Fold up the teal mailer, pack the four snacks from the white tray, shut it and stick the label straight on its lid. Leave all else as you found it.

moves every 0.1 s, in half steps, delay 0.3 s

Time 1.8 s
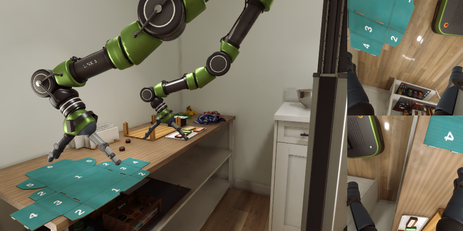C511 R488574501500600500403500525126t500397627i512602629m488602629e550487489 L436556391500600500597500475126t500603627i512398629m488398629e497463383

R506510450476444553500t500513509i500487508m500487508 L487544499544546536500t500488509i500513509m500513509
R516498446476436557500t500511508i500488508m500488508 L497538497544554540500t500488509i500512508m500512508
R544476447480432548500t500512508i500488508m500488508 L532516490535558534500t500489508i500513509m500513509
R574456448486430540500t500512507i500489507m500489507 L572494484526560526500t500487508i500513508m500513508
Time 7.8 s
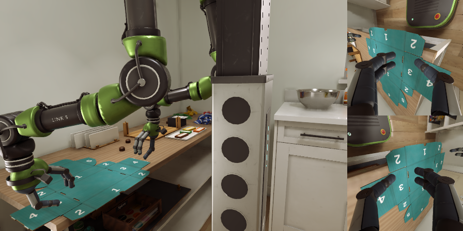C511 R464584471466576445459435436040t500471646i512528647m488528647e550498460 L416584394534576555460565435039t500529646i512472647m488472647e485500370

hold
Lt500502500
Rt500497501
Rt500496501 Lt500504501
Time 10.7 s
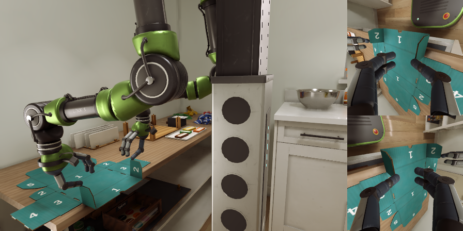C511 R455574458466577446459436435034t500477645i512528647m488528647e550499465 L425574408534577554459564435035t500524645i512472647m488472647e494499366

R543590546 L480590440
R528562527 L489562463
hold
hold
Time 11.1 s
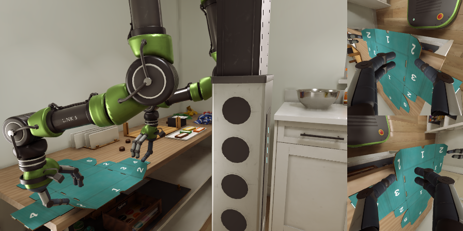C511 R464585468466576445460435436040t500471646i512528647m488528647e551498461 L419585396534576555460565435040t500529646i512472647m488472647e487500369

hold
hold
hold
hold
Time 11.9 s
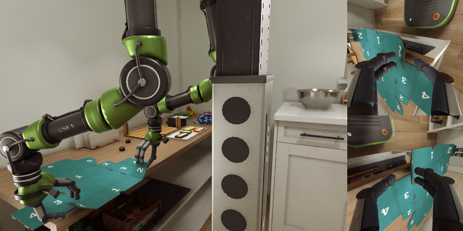C511 R465589469466577446459436435040t500471646i512528647m488528647e550498460 L419589394534577554459564435040t500529646i512472647m488472647e486500370

R474464452 L530462547
R473468452 L533466546503500499500
R471476451494500504500 L530474547506500496500
R470482453489500506500 L530484547511500494500t500500499
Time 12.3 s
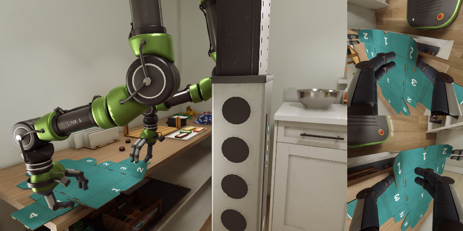C511 R460583460466577446459436435040t500471646i512528647m488528647e551498464 L424583404534577554459564435040t500529646i512472647m488472647e492500368

R472494453484500508500 L530494547515500491500
R474502454483500510500 L531502545517500490500t500499499
R474514454483500510500 L529512545517500490500
R475522457483500510500 L526522541517500490500t500498500
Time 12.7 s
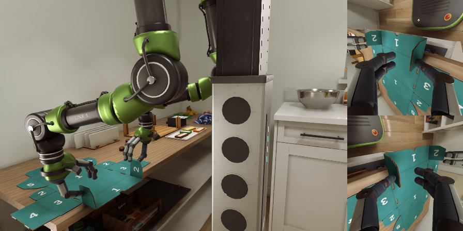C511 R455580452463572442461431439040t500471646i512528647m488528647e550499466 L429580412536573558462569438041t500530645i512472647m488472647e494499366

R479530463485500511500 L522530535517500490500
R485534470485500509500 L518534529515500491500
R490534478491500507500 L515534521511500494500
R493524486 L512526514505500498500
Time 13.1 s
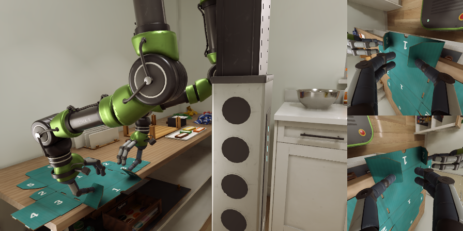C511 R451583446460565436465424445040t500471646i512528647m488528647e546499467 L433583418540566564465575444040t500529645i512472647m488472647e492499366

R497484492500500500500 L506484507499500502500
R499440502505500498500 L500440500494500504500
R501408524511500494500 L480408490491500507500
R501404550514500493500 L455404479488500508500
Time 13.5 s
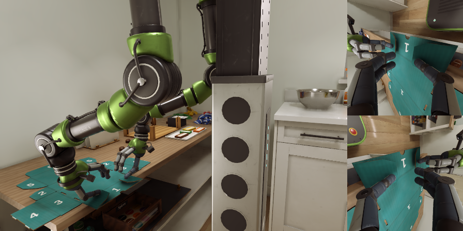C511 R449585443458562434467422448040t500471645i512528647m488528647e544500467 L435585421541562566467578447039t500528645i512472647m488472647e490500366

R491430583515500491500 L422430469486500507500t500501500
R483462608512500492500 L394462469486500507500
R477496623509500493500 L378498475489500506500
R472516629509500495500 L371522487491500507500
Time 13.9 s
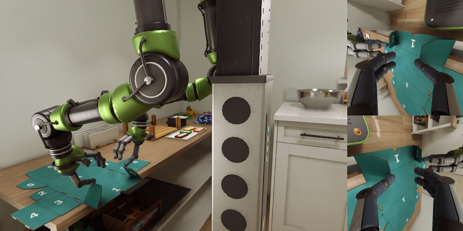C511 R449572452461568438464427442040t500471645i512528647m488528647e547499466 L427572417538568562463573442039t500529645i512472647m488472647e492499366

R472530629509500495500 L372538501491500505500
R472538629 L375546508491500505500
R475542628506500496500 L377550514
R475542628506500496500 L378552516493500506500
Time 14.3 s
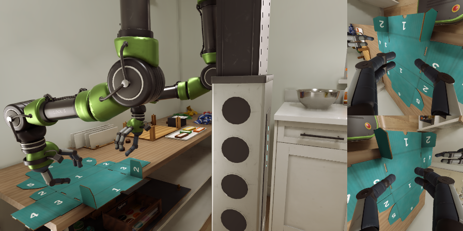C511 R445574470463572441462430439040t500471645i512528647m488528647e538500465 L408575415536572559462569439040t500529645i512472647m488472647e475500371

R473542625506500496500 L382552518493500506500
R473542625508500497500 L392552515
R476542620 L428548511
R478542610505500498500 L465542507
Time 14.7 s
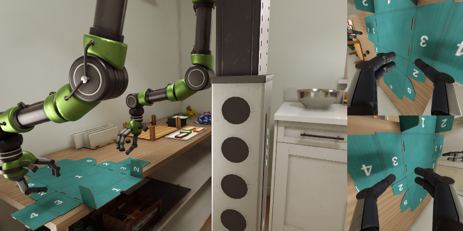C511 R440581491465574443461433437040t500471645i512528647m488528647e524500472 L388583418535575556460566437040t500529645i512472647m488472647e452496377

R484542574 L495530502
R493538538
R499526508
R500512500
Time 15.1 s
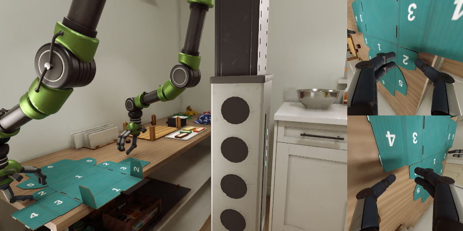C511 R436588510466576444460434436040t500471645i512528647m488528647e511497483 L378591420535576555460565436040t500529645i512472647m488472647e436489382

Lt500502501
hold
Rt500498500
Lt500503501
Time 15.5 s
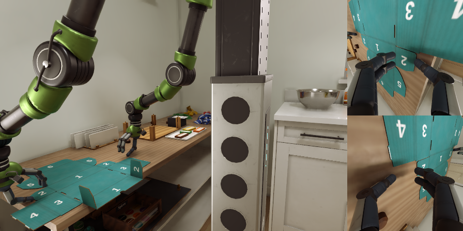C511 R436591511466576445460435435039t500472645i512528647m488528647e509496485 L378591420534576555459565436038t500528645i512472647m488472647e436489382

Rt500497501 L507500505t500504501
R501500498 L514500514500498500500
L519500523
Rt500496501 L522500531t500504501
R501500498500500500500 L524500532500500500500t500504501
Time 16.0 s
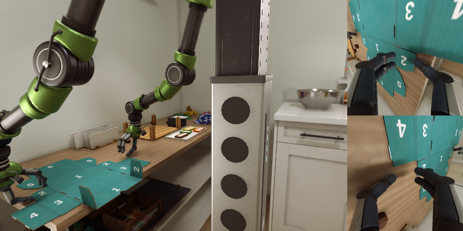C511 R436591511466576445460435435038t500472645i512528647m488528647e508496485 L379591420534576555459564435038t500528645i512472647m488472647e437489382

L525502534
L525502532t500504501
Rt500495501 L525502534
L525502532
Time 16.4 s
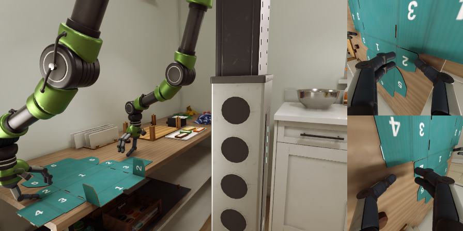C511 R436591511466577445459436435038t500472645i512528647m488528647e508496485 L382591425533577555459564435039t500528645i512472647m488472647e440491383

L525502532t500505501
Rt500495501 L525502532
Rt500494501 L525502534
L525502534
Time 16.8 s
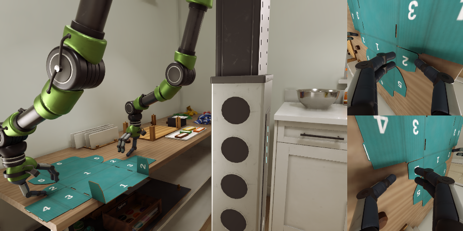C511 R436591511466577445459436435039t500472645i512528647m488528647e508496485 L385591430533577554459564435039t500529645i512472647m488472647e442492385

L525502532
Rt500494501 L521502526
hold
Rt500493501 L510504508
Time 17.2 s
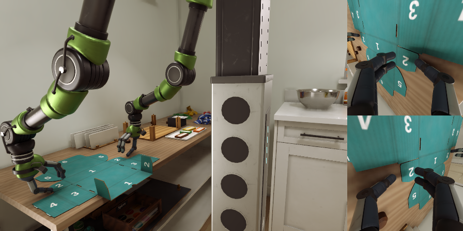C511 R436591511466577445459436435039t500472645i512528647m488528647e508496485 L388591435533577554459564435040t500529645i512472647m488472647e444492386

hold
hold
hold
R501502492500504500500 L500504504501504498500t500503501
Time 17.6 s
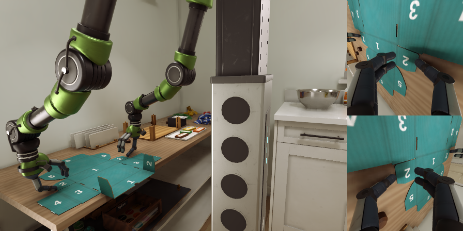C511 R436591511466576445460436435039t500472645i512528647m488528647e508496485 L389591437533577554459564435040t500530645i512472647m488472647e445493386

R499502482500506500500t500493501 L497502507501506498500
R497502477 L499502513
R494500474 L505498515
R493494480 L507492514
R496486483 L509482510
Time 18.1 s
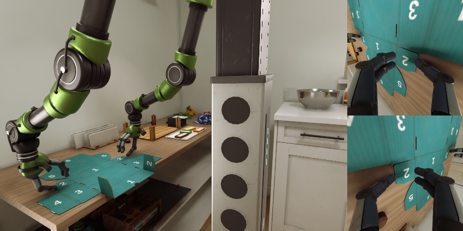C511 R435591510465577447458436436041t500470645i512528647m488528647e509497483 L389591438535577553458564435039t500529645i512472647m488472647e443491388

R497476486t500499501 L509474510
R497468486t500502501 L509466510t500499500
R494462484t500506500 L511462511t500496500
R493460480t500509500 L514460514t500493499
